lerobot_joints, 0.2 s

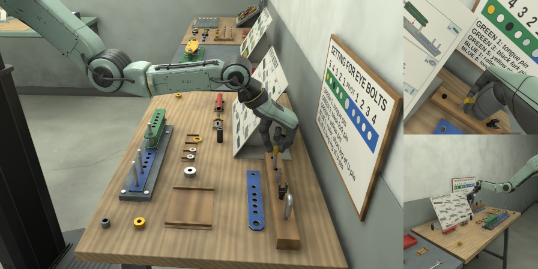R joints -5 40 59 4 -62 -7, 828 95 112, 0 0 -100, 98 19 0, 5, tips 20 38 148, 21 71 150, 8 54 77, -13 50 68. Torso joints 760. Base. Camera 846 -732 626, -24 83 -50, 96 27 -1
{"j1.pos": -4.9, "j2.pos": 39.7, "j3.pos": 59.2, "j4.pos": 3.8, "j5.pos": -62.0, "j6.pos": -6.7, "grip.pos": 4, "thumb_x.pos": 19.7, "thumb_y.pos": 38.1, "thumb_z.pos": 148.3, "index_x.pos": 21.4, "index_y.pos": 71.1, "index_z.pos": 150.0, "middle_x.pos": 8.2, "middle_y.pos": 53.7, "middle_z.pos": 76.5, "ring_x.pos": -13.4, "ring_y.pos": 50.4, "ring_z.pos": 68.2, "t1.pos": 760.0, "forward.pos": 0.0, "left.pos": 0.0, "turn_left.pos": 0.0}

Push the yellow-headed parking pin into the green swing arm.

{"j1.pos": -6.3, "j2.pos": 34.8, "j3.pos": 69.8, "j4.pos": 2.3, "j5.pos": -67.6, "j6.pos": -4.1, "grip.pos": 0, "thumb_x.pos": 20.7, "thumb_y.pos": 48.1, "thumb_z.pos": 145.8, "index_x.pos": 23.1, "index_y.pos": 60.3, "index_z.pos": 146.6, "middle_x.pos": 8.2, "middle_y.pos": 53.7, "middle_z.pos": 76.3, "ring_x.pos": -13.4, "ring_y.pos": 50.9, "ring_z.pos": 67.7, "t1.pos": 760.0, "forward.pos": 0.0, "left.pos": 0.0, "turn_left.pos": 0.0}
